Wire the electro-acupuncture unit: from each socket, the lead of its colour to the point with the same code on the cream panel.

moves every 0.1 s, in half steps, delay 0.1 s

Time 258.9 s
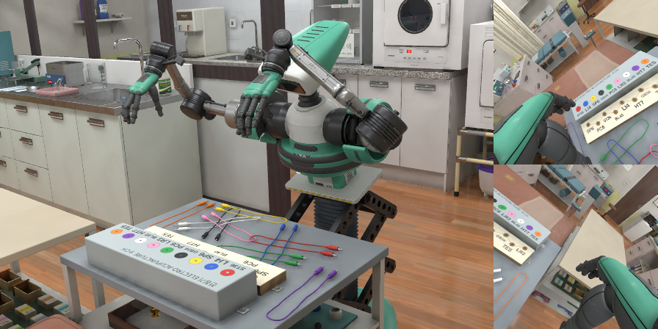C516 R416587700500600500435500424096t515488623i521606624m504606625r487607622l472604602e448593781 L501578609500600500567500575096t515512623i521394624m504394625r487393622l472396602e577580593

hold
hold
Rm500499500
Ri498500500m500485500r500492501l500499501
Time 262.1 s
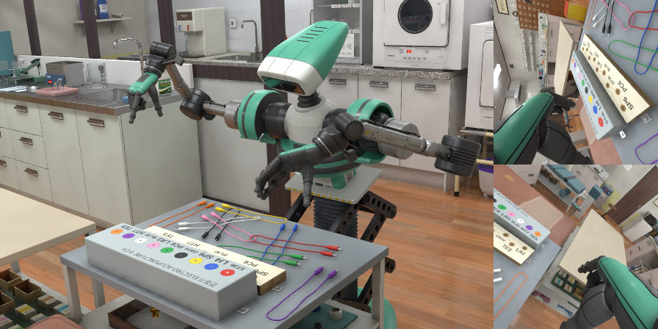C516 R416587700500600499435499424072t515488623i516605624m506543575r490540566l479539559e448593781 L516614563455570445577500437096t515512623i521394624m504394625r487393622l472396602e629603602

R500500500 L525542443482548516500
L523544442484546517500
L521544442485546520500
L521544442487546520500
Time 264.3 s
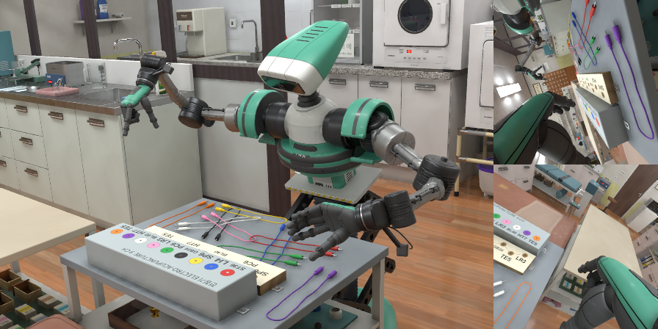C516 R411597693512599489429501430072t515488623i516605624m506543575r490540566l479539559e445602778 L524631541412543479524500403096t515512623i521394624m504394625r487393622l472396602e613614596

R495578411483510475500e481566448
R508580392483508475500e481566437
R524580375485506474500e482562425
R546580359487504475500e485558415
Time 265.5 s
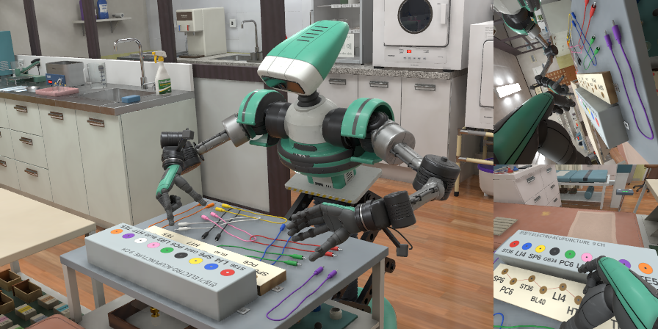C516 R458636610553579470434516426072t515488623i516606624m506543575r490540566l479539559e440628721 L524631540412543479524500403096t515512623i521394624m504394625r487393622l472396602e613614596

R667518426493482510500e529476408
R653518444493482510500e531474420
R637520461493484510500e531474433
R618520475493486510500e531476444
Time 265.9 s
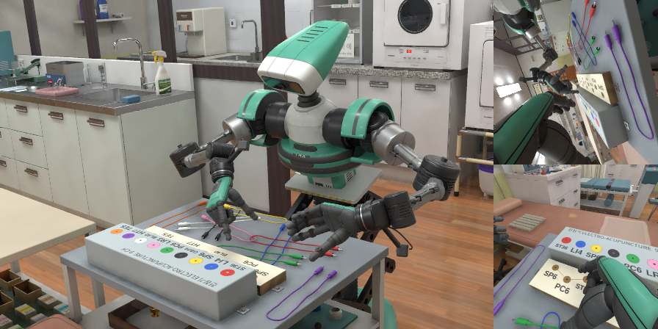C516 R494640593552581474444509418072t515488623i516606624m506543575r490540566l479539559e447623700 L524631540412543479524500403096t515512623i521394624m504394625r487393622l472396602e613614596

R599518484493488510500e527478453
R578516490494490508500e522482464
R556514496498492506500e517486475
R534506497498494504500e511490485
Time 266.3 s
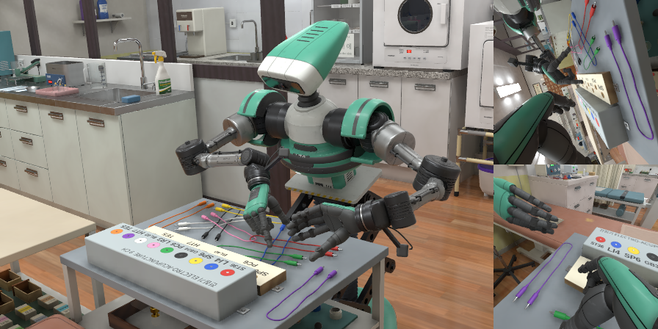C516 R516645589548584475452502412072t515488623i516606624m506543575r490540566l479539559e453619690 L524631541412543479524500403096t515512623i521394624m504394625r487393622l472396602e613614596

R515502500e505496493
hold
hold
hold
hold
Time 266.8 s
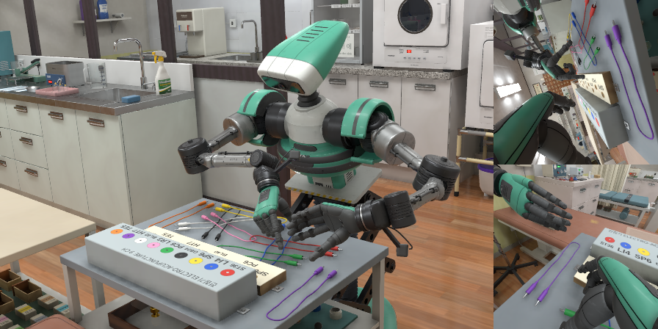C516 R521646589548585476454501411072t515488623i516606624m506543575r490540566l479539559e454617688 L524631540412543479524500403096t515512623i521394624m504394625r487393622l472396602e613614596

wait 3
Rt500505501i500495501
R501502503t500511501i500490501
R501504503t500512501i500489501
R500506500t500511500i500487496
R500506500t500510494i500487488
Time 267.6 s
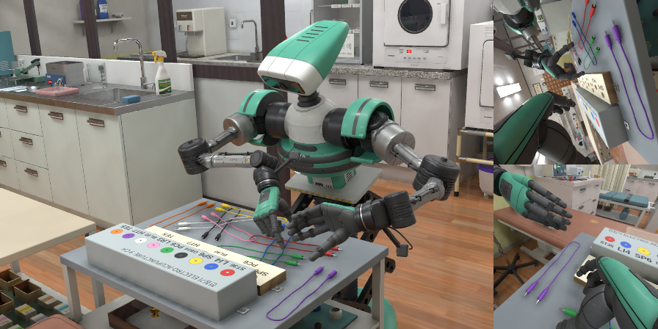C516 R521647589548585476454501411055t515499624i516594625m506543575r490540566l479539559e454618688 L524631540412543479524500403096t515512623i521394624m504394625r487393622l472396602e613614596

R500508500t500512487i500486483
R500510500t501511484i501489487
R500510500t501509488i501490494
R502510501t501511493i501490498
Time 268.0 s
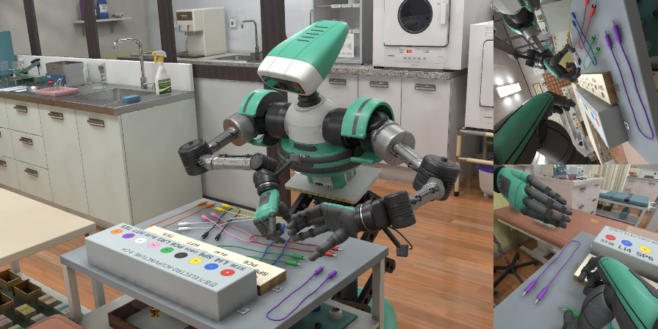C516 R521649589548585476454501411031t516514611i516576608m506543575r490540566l479539559e454618688 L524631540412543479524500403096t515512623i521394624m504394625r487393622l472396602e613614596

R502510501t500510497i501489500
R500510500t501510499i501495500
R499510502t501508500i501496500
R499510502i500498500
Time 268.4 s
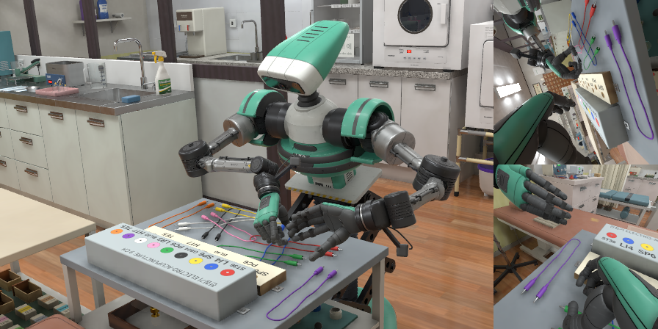C516 R521651589548585476454501411014t517526607i517566608m506543575r490540566l479539559e455620688 L524631540412543479524500403096t515512623i521394624m504394625r487393622l472396602e613614596

R500510500t500500498i501491497m500500498r500501499
R500510500t500496500i500499500m500500499
R500510500t500501500
R500510500t501509497i501494497m500500499r500500499l500501499
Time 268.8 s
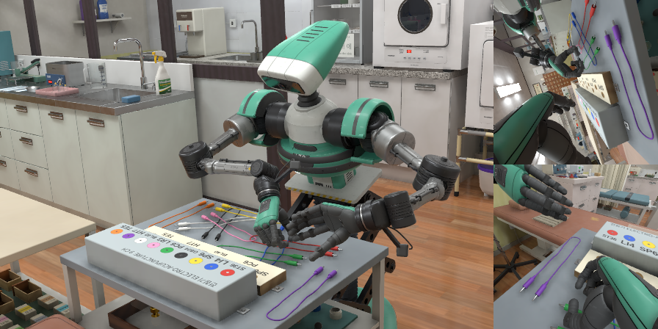C516 R521653589548585476454501411011t517527606i518561607m506543573r490541566l479539559e455621689 L524631540412543479524500403096t515512623i521394624m504394625r487393622l472396602e613614596

R500508500t500501500i500501500m500500501r500500501l500501500
R500508500t500500501l500500501
R499510502i499505502
R499510502
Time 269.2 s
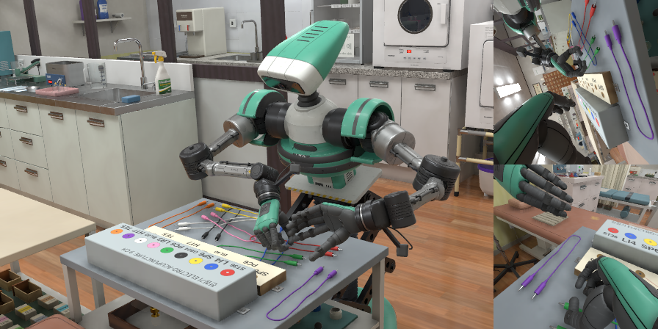C516 R521655589548585476454501411008t518530606i518562607m506543574r490541566l479539560e455622689 L524631540412543479524500403096t515512623i521394624m504394625r487393622l472396602e613614596

R500510500
R500510500
R502510501499498502500
R502510501
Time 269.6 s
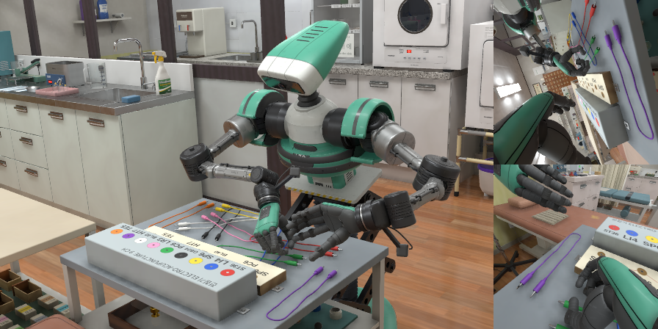C516 R521658589548585476454501411008t518530607i518564608m506543574r490541566l479539560e455623689 L524631540412543479524500403096t515512623i521394624m504394625r487393622l472396602e613614596

R500508500500500500500
R499506502
R499506502
Re498496499
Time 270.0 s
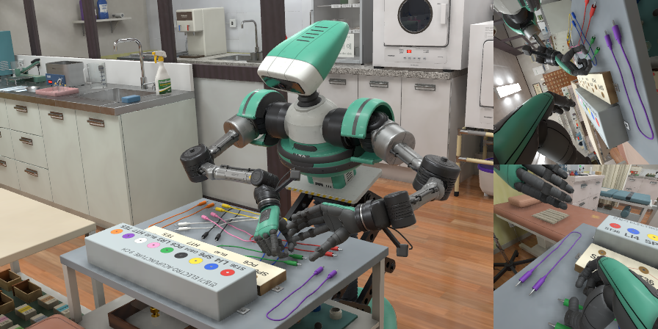C516 R521660589547585476455500411008t518530607i518564608m506543574r490541566l479539560e455624690 L524631540412543479524500403096t515512623i521394624m504394625r487393622l472396602e613614596

R500502500
hold
hold
hold
R505516504499500497500
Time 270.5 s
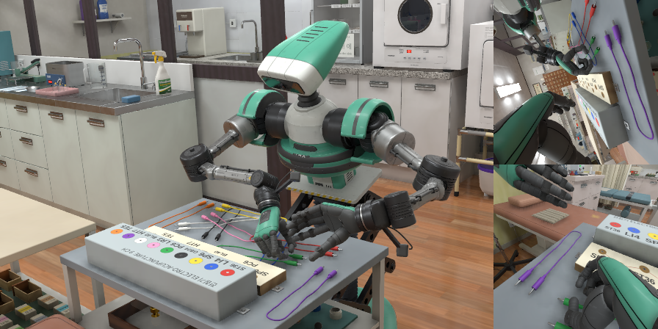C516 R521660589547585476455500411008t518530607i518564608m506543574r490541566l479539560e455624690 L524631540412543479524500403096t515512623i521394624m504394625r487393622l472396602e613614596

R508530506
R504532502
R498524495
R495516491
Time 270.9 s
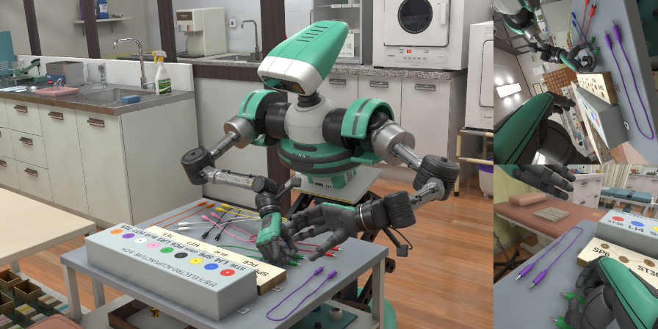C516 R522665589549584476455501411008t518530607i518564608m506543574r490541566l479539560e456627690 L524631540412543479524500403096t515512623i521394624m504394625r487393622l472396602e613614596

R494512489
R496512489
R497512492
R497512497
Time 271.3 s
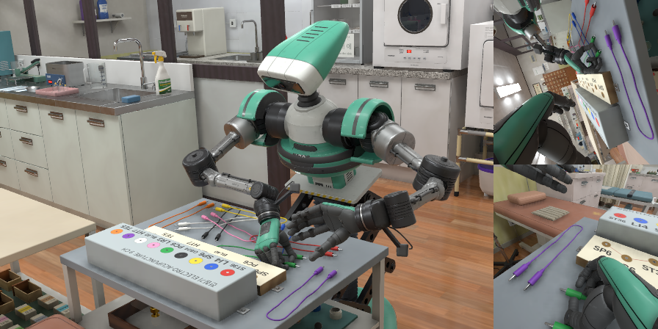C516 R521668587548584476455500411008t518530607i518563608m506543574r490541566l479539560e457628690 L524631541412543479524500403096t515512623i521394624m504394625r487393622l472396602e613614596

Rt499500500
hold
hold
Rr500500499
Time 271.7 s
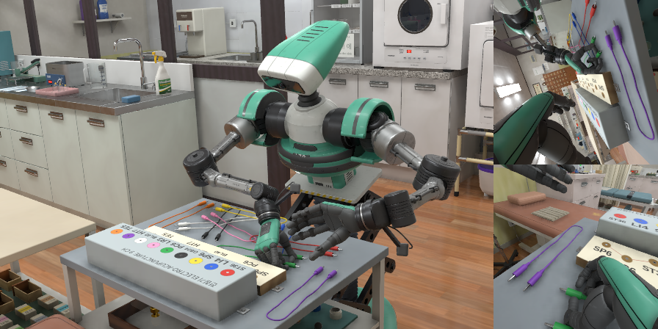C516 R521668587548584475455500411008t518531606i518563607m506543574r490540566l479539560e457628690 L524631541412543479524500403096t515512623i521394624m504394625r487393622l472396602e613614596

Rt499505501i500496501
Rt499505500
Ri500496500
Ri501495500
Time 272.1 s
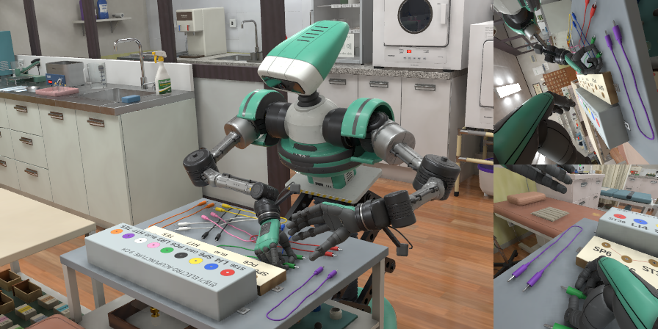C516 R520668587548584475454499411003t519534606i518561608m506543574r490540566l479539560e457628690 L524631541412543479524500403096t515512623i521394624m504394625r487393622l472396602e613614596

Rt499497500
Rt500502498i501496498m500500499l500500499
Rt500509496i501491495m500500497r500500497l500500498
Rt501514494i502488493l501500497
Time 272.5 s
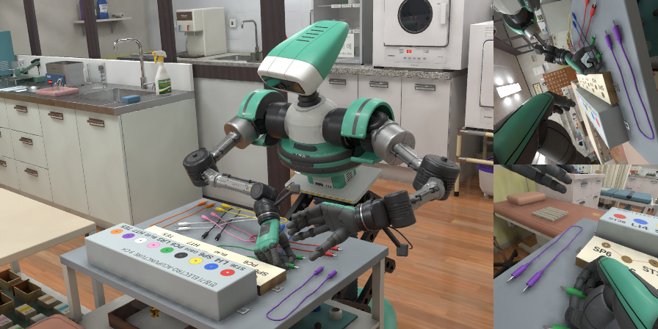C516 R520668587548584475454500411002t518534606i519557607m506543574r490540566l479539559e457628690 L524631541412543479524500403096t515512623i521394624m504394625r487393622l472396602e613614596

Rm500500497r500500497
Rt501513494m500500497r500500497l501501497
Ri502488493m500500497r500500497
R499508502m500500497l500500498
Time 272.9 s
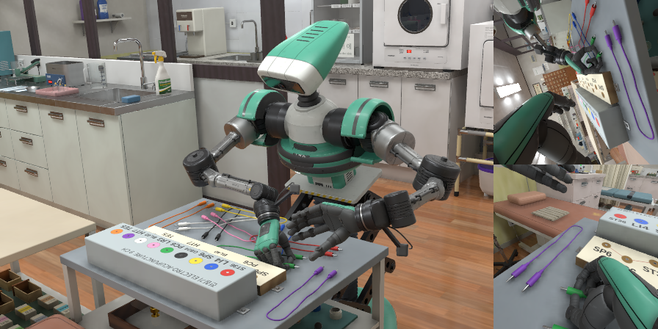C516 R520668587548584475455500411000t518536605i519557607m506543570r490540562l479539556e457628690 L524631541412543479524500403096t515512623i521394624m504394625r487393622l472396602e613614596

R499500502i502487493m500500497r500500497l500500498
R499488502e496490498
R500474500t501513493m500500497r500501497l500501498e494484498
R500462500t501510495i502490495m500500497l500501498e494482498
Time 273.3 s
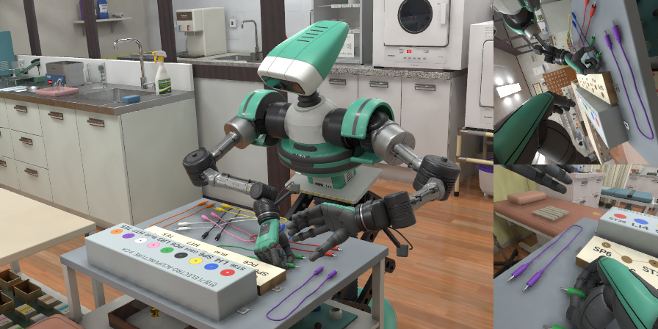C516 R520667587548584476455500411000t518536606i519557608m507543567r490540559l479540554e457627689 L524631540412543479524500403096t515512623i521394624m504394625r487393622l472396602e613614596

R502464501t500506498i501494497e494484498
R502472501m500501498r499501499l500501499
R500482500501500498500t501506497l500501499
Rm500501499r500501499
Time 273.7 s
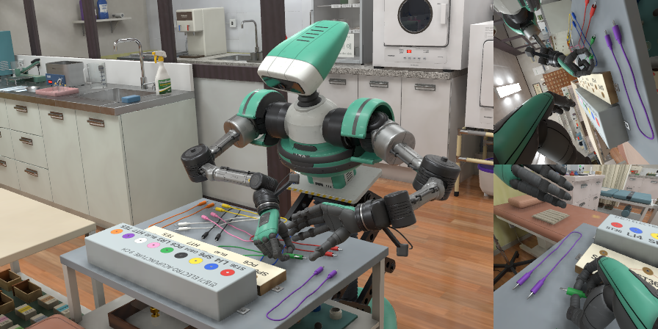C516 R520660587548584476454500411000t517535606i519557608m507544564r490541557l479541552e456624689 L524631541412543479524500403096t515512623i521394624m504394625r487393622l472396602e613614596

hold
hold
R495488507500498500500
R487474514
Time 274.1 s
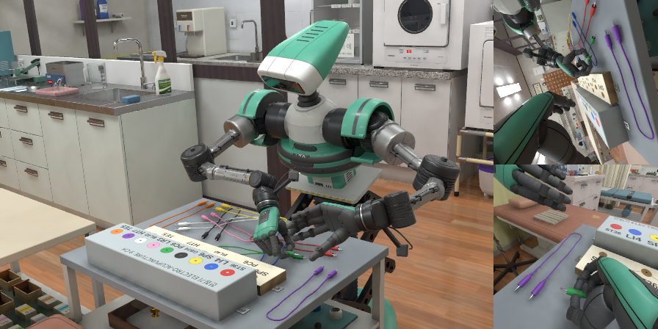C516 R520659587549584476455501411000t517535606i519557608m506545563r490542556l478542551e456623689 L524631541412543479524500403096t515512623i521394624m504394625r487393622l472396602e613614596

R476450525500494500500
R467430536500492500500
R459410543500490500500t501507497r499501500e455454537
R454402550500488500500t501509496i501492496e455446544
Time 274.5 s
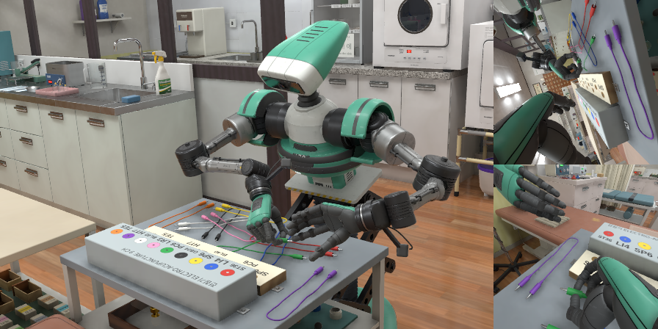C516 R516649592550584477458501409000t517535606i519557608m506545563r490542556l478541551e450619693 L524631540412543479524500403096t515512623i521394624m504394625r487393622l472396602e613614596

R453398554502486501500t501510495i502491495
R453396554502482501500t501511494i502489494
R454398556501480498500t502513493i503488493
R454398556501478498500t502514492i503487492
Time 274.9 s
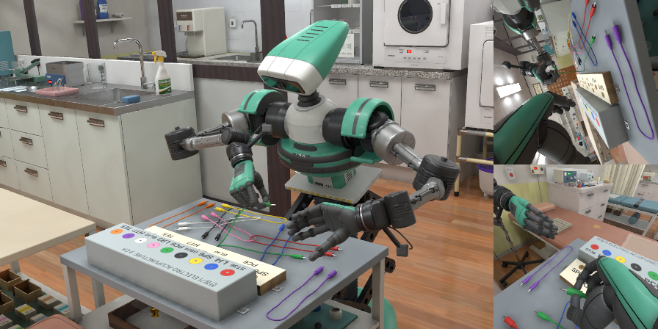C516 R506628603551584482467500406000t517536606i519556608m506545563r490543556l478542551e441609703 L524631541412543479524500403096t515512623i521394624m504394625r487393622l472396602e613614596

R456398557502476501500
R459396554502476501500e484462532
R466392548501476498500e492460518
R474388539501474498500e499458502
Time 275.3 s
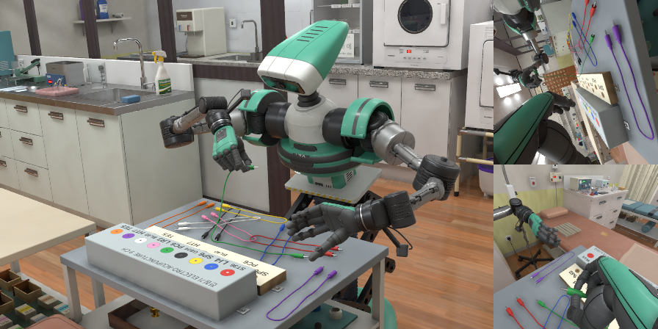C516 R496607615553584491482500402000t517536606i518556608m507545563r490543556l478542551e437602712 L524631541412543479524500403096t515512623i521394624m504394625r487393622l472396602e613614596

R485382529500474500500
R494378519500476500500
R498376514500476500500t501510495i502490494r500501499
R500376515500474500500t501506497i501494497
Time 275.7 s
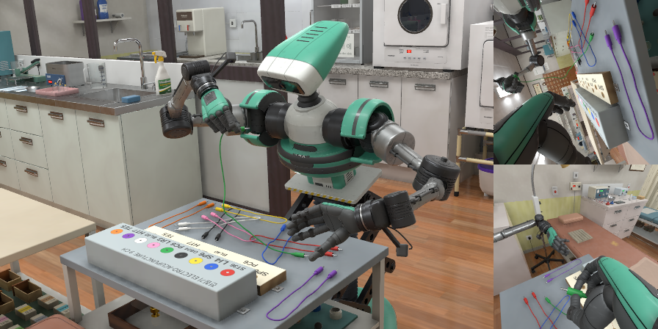C516 R492582622554584500500500400000t517536606i518556608m507545563r490543556l478542551e438592709 L524631541412543479524500403096t515512623i521394624m504394625r487393622l472396602e613614596

R502376516500474500500
R504376517500476500500e546416463
R508382521500478500500i501493496
R516386529500482500500i501494497
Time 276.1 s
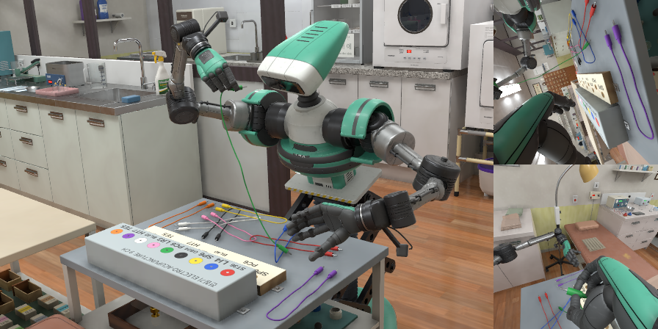C516 R492555625553584510519500402000t517535606i518556608m506545563r490543556l478542551e447576700 L524631540412543479524500403096t515512623i521394624m504394625r487393622l472396602e613614596

R528400541500486500500i501493496
R540412552500488500500t501509496i502492496e539436510
R555440565500492500500t501510495i502491495e514454528
R563468575500496500500t501511494i502489494e490482533
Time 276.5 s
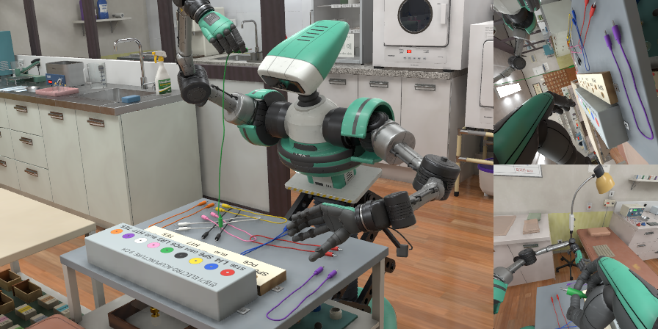C516 R498533634551584516530500405000t517535606i519556608m506545563r490543556l478542551e457560698 L524631540412543479524500403096t515512623i521394624m504394625r487393622l472396602e613614596

R568504575t501510495i501491494e469512532
R566536568500500500500t502511494i502489494
R553564545498498504500t502513493i503488493
R537582516496498509500t502514492i503487492
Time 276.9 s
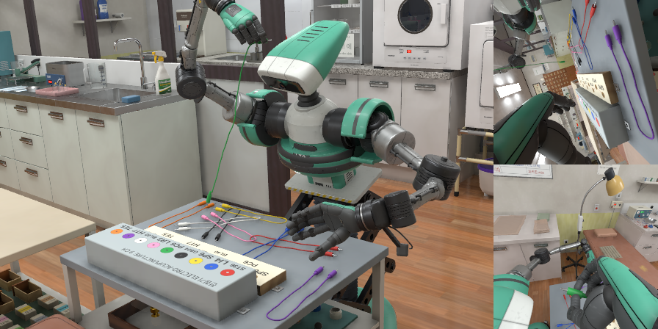C516 R512533649550585517532500405000t517536606i518556608m507545563r490543556l478542551e452561705 L524631541412543479524500403096t515512623i521394624m504394625r487393622l472396602e613614596

R518596484493496517500
R501604461490494524500e482536497
R489604445486492533500t502512494i503489493e491534485
R484600436483492539500t502510495i502490494
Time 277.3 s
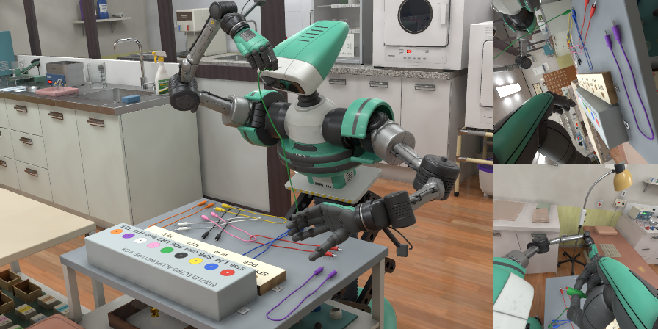C516 R516556646536592513536499407000t517536606i518556608m506545563r490543556l478542551e446571705 L524631540412543479524500403096t515512623i521394624m504394625r487393622l472396602e613614596

R483596429480492541500t502512494i503489493
R481590428478492545500t502513493i503488493
R479592428478490545500t502514492i501487492
R477592427476490544500i498488493
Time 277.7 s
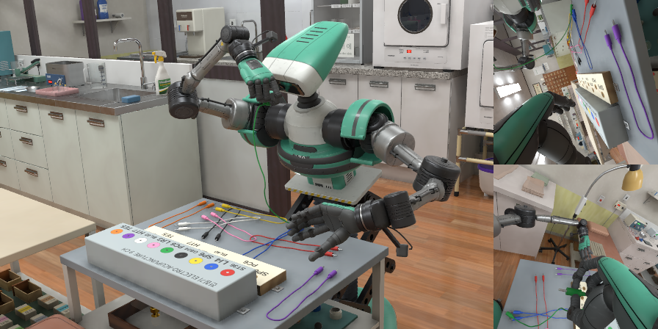C516 R511574633509600502542498409000t516536606i523556608m507545563r490543556l478542551e446575701 L524631540412543479524500403096t515512623i521394624m504394625r487393622l472396602e613615596

R478592425474492545500
R476592424474492545500e500518491
R476592424473492543500e503518488
R476592424474492541500
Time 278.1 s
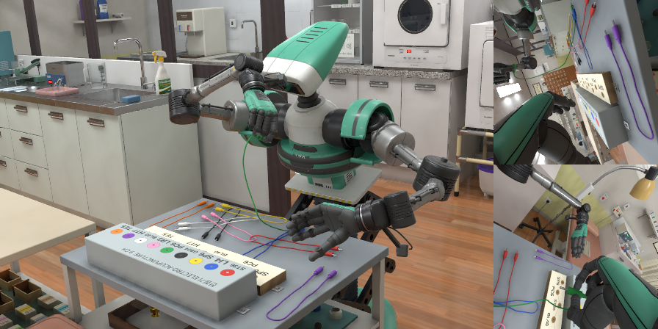C516 R505594616477596484549497413000t517536606i520556608m507545563r490543556l478542551e447580698 L524631540412543479524500403096t515512623i521394624m504394625r487393622l472396602e613614596

R476594424473492538500
R474596423473492538500
R472596423473492538500
R472594425471494537500e510542476
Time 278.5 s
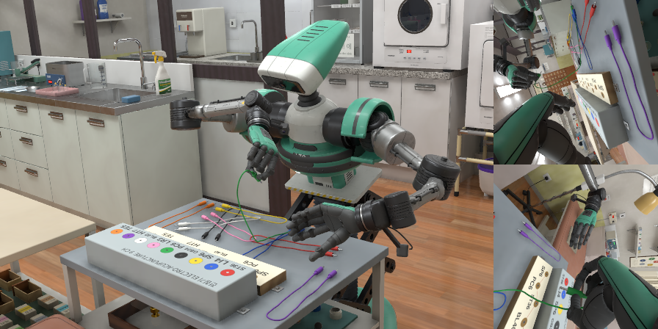C516 R499614599453581465555496417000t517536606i520556608m507545563r490543556l478542551e448587694 L524631540412543479524500403096t515512623i521394624m504394625r487393622l472396602e613614596

R472596429469494537500e512548477
R472596433469492537500
R475590441473492532500
R479582454478494525500
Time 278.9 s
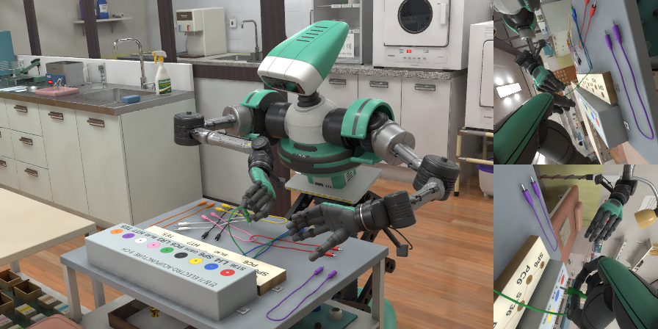C516 R493634583436556448560495420000t517536606i520556608m507545563r490543556l478542551e451597688 L524631540412543479524500403096t515512623i521394624m504394625r487393622l472396602e613614596

R483564469485496515500
R486546481491498507500
R491526490t503512493i501489493
R497514497497500501500t502508496i500493496
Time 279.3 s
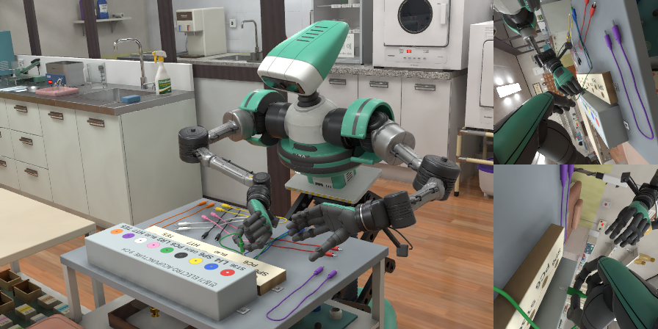C516 R489648575432542440564494423000t517536606i520556608m507545563r490543556l478542551e454608686 L524631540412543479524500403096t515512623i521394624m504394625r487393622l472396602e613614596

Rt502506497i500495497
hold
hold
Ri501494497
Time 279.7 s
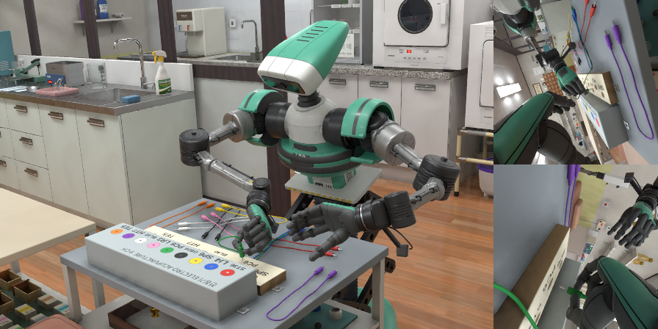C516 R489649574431541440564494423000t518536606i519557608m507545563r490543556l478542551e454610686 L524631540412543479524500403096t515512623i521394624m504394625r487393622l472396602e613614596

hold
R500504500504500502500e502490494
R500508500505500504500
R502512501506500507500
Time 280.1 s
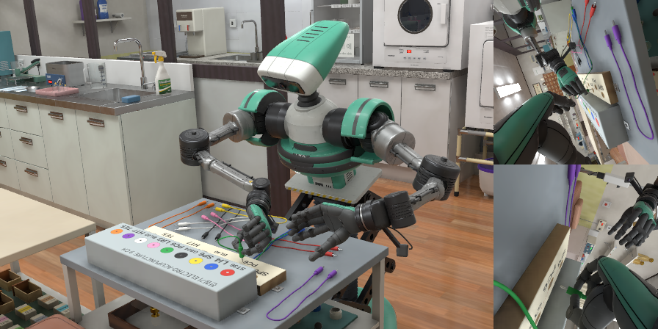C516 R489650574431541440564495423000t518536606i519557608m507545563r490543556l478542551e454609685 L524631541412543479524500403096t515512623i521394624m504394625r487393622l472396602e613614596

R502514501506500507500
R502516501505500504500
R500514500
R500510500
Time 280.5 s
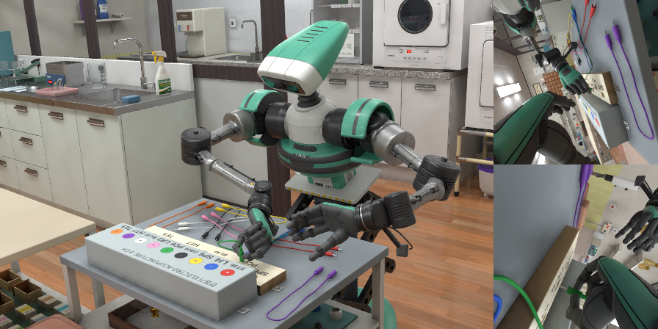C516 R489653574429540442564500423000t518536606i519557608m507545563r490543556l478542551e455609684 L524631540412543479524500403096t515512623i521394624m504394625r487393622l472396602e613614596

R500508500
hold
Rt500507497i501493496
Rt501508496i502492495
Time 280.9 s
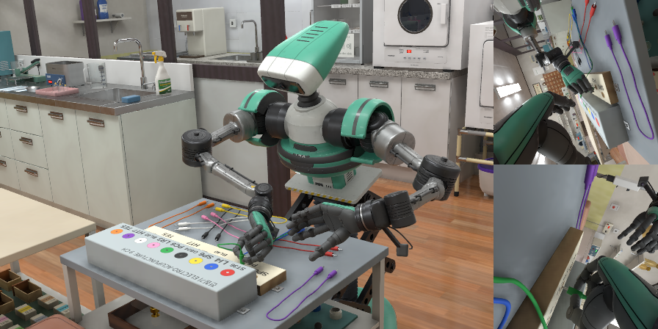C516 R489655574429540442564500423000t518536606i519557608m507545563r490543556l478542551e456610684 L524631541412543479524500403096t515512623i521394624m504394625r487393622l472396602e613614596

Rt501510495i502490494
Rt501512494i502489493
R499506502t502518490i503483489m500500501r500500501
R499510502t503519489i504482488
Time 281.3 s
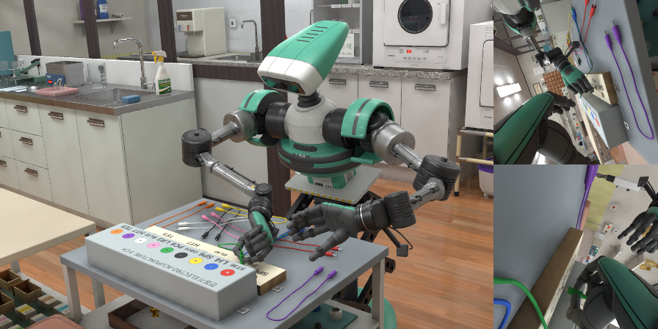C516 R489655574429540442564500423000t517536606i518557608m507545563r490543556l478542551e456610684 L524631541412543479524500403096t515512623i521394624m504394625r487393622l472396602e613614596

R499516502t504520487i505480486
R499522502t504521486i505479485m500500499r500500499
R498524504
R498528506
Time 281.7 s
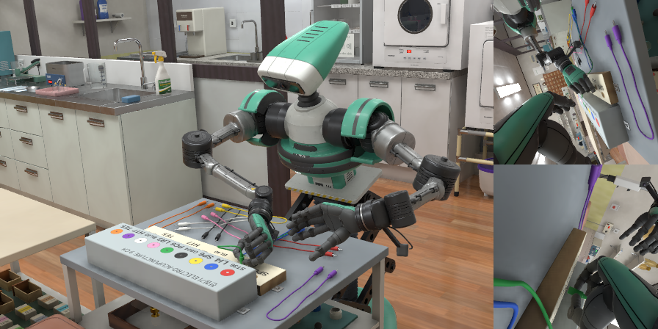C516 R489656574429540442564500423000t516537606i518557608m506545563r490543556l478542551e456611684 L524631541412543479524500403096t515512623i521394624m504394625r487393622l472396602e613614596

R498530504
R497524503
R497522503
R497518501
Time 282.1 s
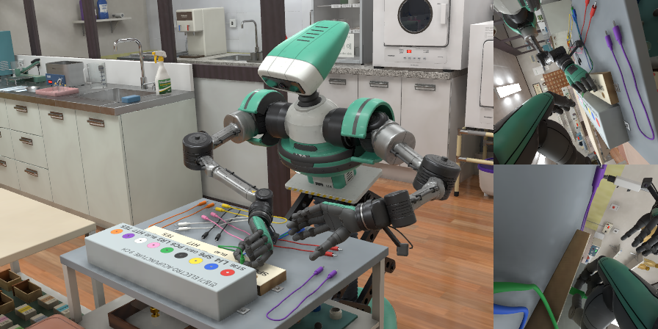C516 R489658575429540441564499423000t515537605i518557608m507545562r490543556l478541551e456613684 L524631541412543479524500403096t515512623i521394624m504394625r487393622l472396602e613614596

R497510501
R498502499e501490498
R498500499
hold
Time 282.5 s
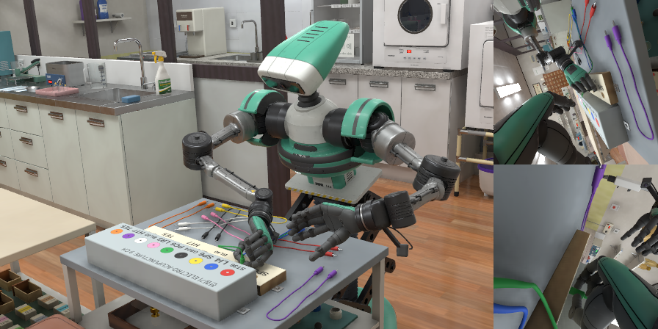C516 R489658575430541442564500423000t516537605i518557608m507545562r490543556l478541551e456612684 L524631541412543479524500403096t515512623i521394624m504394625r487393622l472396602e613614596

hold
hold
Rt504518489i504482487
Rt502508496i502491496
